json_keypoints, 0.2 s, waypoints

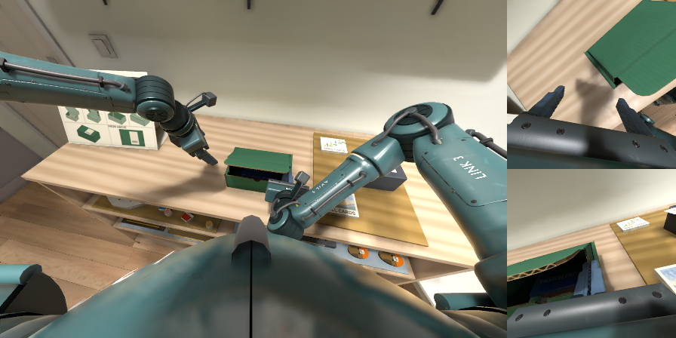R 441 -113 92, 93 -20 -31, -22 -97 -3, 2. L 480 134 176, 40 -18 -90, -85 -44 -29, 95. Base. Head -1 49. Camera 107 -1 512, 65 -1 -76, -1 -100 0
{"right": {"points": [329.3, -88.2, 129.4, 443.1, -101.8, 92.1, 438.1, -123.5, 91.4]}, "left": {"points": [432.7, 155.5, 283.6, 431.1, 108.7, 159.0, 529.3, 159.4, 192.0]}, "base": [0.0, 0.0, 0.000], "head": [-0.009, 0.864]}

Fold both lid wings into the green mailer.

{"right": {"points": [329.2, -88.1, 128.8, 443.6, -100.7, 92.5, 437.9, -124.9, 91.6]}, "left": {"points": [438.3, 143.2, 293.8, 422.1, 107.4, 166.6, 527.8, 143.6, 195.3]}}
